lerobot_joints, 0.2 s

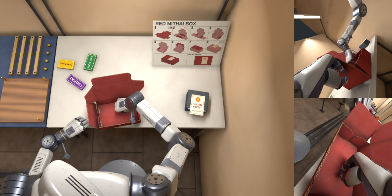R joints 32 24 -58 81 60 -62 -52, 472 -66 817, 4 -17 -98, 1 99 -17, 0, tips 14 36 123, 19 46 122, 6 43 68, -10 41 61, -21 40 55. L joints -22 22 -8 103 113 -41 -117, 389 116 895, 55 -50 -67, -25 67 -70, 0, tips 16 -34 123, 17 -55 124, 7 -44 71, -10 -40 63, -21 -39 57. Torso joints 846. Base. Camera 131 -194 2188, 29 0 -96, 0 -100 0
{"right_j1.pos": 32.4, "right_j2.pos": 24.5, "right_j3.pos": -58.4, "right_j4.pos": 80.9, "right_j5.pos": 60.2, "right_j6.pos": -62.2, "right_j7.pos": -51.8, "right_grip.pos": 0, "right_thumb_x.pos": 13.7, "right_thumb_y.pos": 36.1, "right_thumb_z.pos": 123.4, "right_index_x.pos": 18.9, "right_index_y.pos": 45.7, "right_index_z.pos": 121.7, "right_middle_x.pos": 6.3, "right_middle_y.pos": 43.3, "right_middle_z.pos": 67.6, "right_ring_x.pos": -10.0, "right_ring_y.pos": 41.2, "right_ring_z.pos": 60.6, "right_little_x.pos": -21.2, "right_little_y.pos": 40.1, "right_little_z.pos": 54.9, "left_j1.pos": -22.2, "left_j2.pos": 22.3, "left_j3.pos": -8.2, "left_j4.pos": 102.5, "left_j5.pos": 113.0, "left_j6.pos": -41.2, "left_j7.pos": -116.9, "left_grip.pos": 0, "left_thumb_x.pos": 16.4, "left_thumb_y.pos": -34.3, "left_thumb_z.pos": 123.4, "left_index_x.pos": 17.2, "left_index_y.pos": -55.1, "left_index_z.pos": 124.5, "left_middle_x.pos": 6.6, "left_middle_y.pos": -43.9, "left_middle_z.pos": 70.8, "left_ring_x.pos": -9.8, "left_ring_y.pos": -40.0, "left_ring_z.pos": 62.6, "left_little_x.pos": -21.0, "left_little_y.pos": -39.2, "left_little_z.pos": 56.7, "t1.pos": 846.2, "forward.pos": 0.0, "left.pos": 0.0, "turn_left.pos": 0.0}

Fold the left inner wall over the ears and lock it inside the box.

{"right_j1.pos": 32.0, "right_j2.pos": 24.2, "right_j3.pos": -58.7, "right_j4.pos": 79.7, "right_j5.pos": 60.2, "right_j6.pos": -61.6, "right_j7.pos": -52.5, "right_grip.pos": 0, "right_thumb_x.pos": 15.2, "right_thumb_y.pos": 49.3, "right_thumb_z.pos": 119.9, "right_index_x.pos": 18.4, "right_index_y.pos": 46.3, "right_index_z.pos": 122.2, "right_middle_x.pos": 6.3, "right_middle_y.pos": 43.3, "right_middle_z.pos": 67.5, "right_ring_x.pos": -10.1, "right_ring_y.pos": 41.4, "right_ring_z.pos": 60.4, "right_little_x.pos": -20.7, "right_little_y.pos": 40.1, "right_little_z.pos": 55.0, "left_j1.pos": -13.8, "left_j2.pos": 30.2, "left_j3.pos": -21.3, "left_j4.pos": 106.3, "left_j5.pos": 94.3, "left_j6.pos": -29.9, "left_j7.pos": -95.2, "left_grip.pos": 19, "left_thumb_x.pos": 14.9, "left_thumb_y.pos": -21.0, "left_thumb_z.pos": 124.0, "left_index_x.pos": 14.6, "left_index_y.pos": -75.4, "left_index_z.pos": 124.6, "left_middle_x.pos": 6.6, "left_middle_y.pos": -44.0, "left_middle_z.pos": 74.0, "left_ring_x.pos": -9.8, "left_ring_y.pos": -40.0, "left_ring_z.pos": 63.7, "left_little_x.pos": -20.9, "left_little_y.pos": -39.3, "left_little_z.pos": 59.2, "t1.pos": 846.1, "forward.pos": 0.0, "left.pos": 0.0, "turn_left.pos": 0.0}
